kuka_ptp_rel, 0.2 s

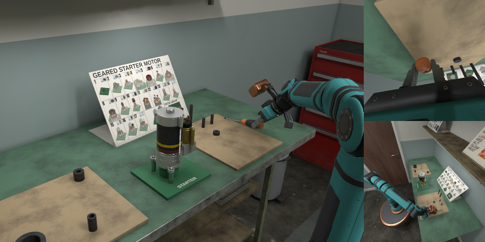R joints 57 -8 117 35 50 -64, 463 -437 63, 59 -11 -80, 18 98 0, 32. Base. Camera 8 739 654, 52 -73 -44, -80 -59 4

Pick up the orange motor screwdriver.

PTP_REL {A1 -2.38, A2 2.19, A3 -7.49, A4 -11.68, A5 10.20, A6 9.03}
GRIP(22.8)
